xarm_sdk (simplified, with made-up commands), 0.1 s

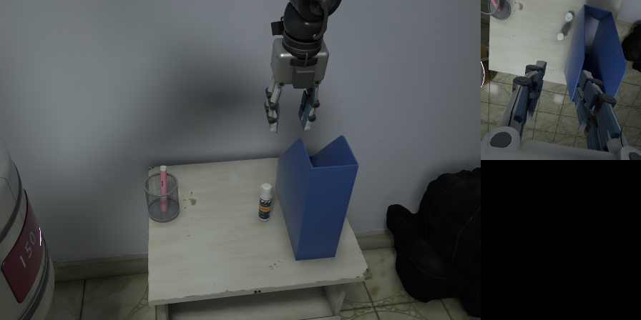R 600 225 373, 0 14 -99, 100 -2 0, 50. Camera 389 -463 872, 13 75 -65, 99 -15 3
arm.set_servo_cartesian([600.3, 224.7, 372.7, -179.9, -8.1, 89.1])
arm.set_gripper_position(354)

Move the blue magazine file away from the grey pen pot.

finish()
